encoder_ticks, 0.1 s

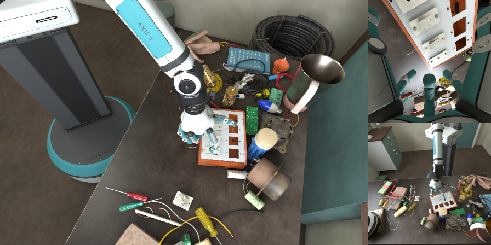R joints -41 60 81 -21 23 79, 601 428 96, 31 9 -95, 90 -35 26, 104, tips 0 -118 127, 111 -37 129, 24 33 147, 12 -17 93, -39 -13 147. Torso joints 773. Camera 821 240 723, -43 23 -87, 43 90 2
1579,2731,2964,1814,2315,2947,104,0,-118,127,111,-37,129,24,33,147,12,-17,93,-39,-13,147,773

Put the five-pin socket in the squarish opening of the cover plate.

1627,2704,3046,1785,2186,3092,105,0,-118,127,112,-37,129,24,33,147,12,-17,93,-39,-12,147,774
